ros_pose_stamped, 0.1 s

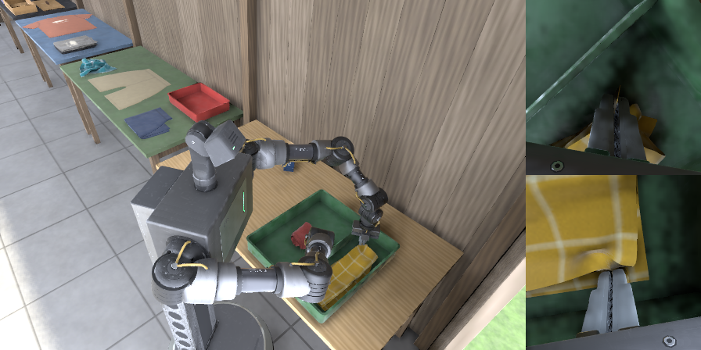R 391 130 28, 2 3 -100, -54 -84 -4, 2. L 570 392 28, 3 4 -100, 100 4 3, 2. Base. Camera 416 -640 1252, -22 72 -66, 95 30 1
right_pose: {position: {x: 0.3906, y: 0.1302, z: 0.0279}, orientation: {x: -0.960, y: 0.280, z: -0.006, w: 0.019}}
right_gripper: {position: 0.0016}
left_pose: {position: {x: 0.5700, y: 0.3924, z: 0.0279}, orientation: {x: -0.691, y: -0.723, z: -0.024, w: 0.005}}
left_gripper: {position: 0.0024}
base: {forward: 0.0000, left: 0.0000, turn_left: 0.000}

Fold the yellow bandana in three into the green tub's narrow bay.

right_pose: {position: {x: 0.4007, y: 0.1227, z: 0.0564}, orientation: {x: -0.958, y: 0.280, z: -0.014, w: 0.050}}
right_gripper: {position: 0.0000}
left_pose: {position: {x: 0.5804, y: 0.3865, z: 0.0561}, orientation: {x: -0.699, y: -0.715, z: -0.024, w: 0.004}}
left_gripper: {position: 0.0007}
base: {forward: 0.0001, left: 0.0000, turn_left: 0.000}
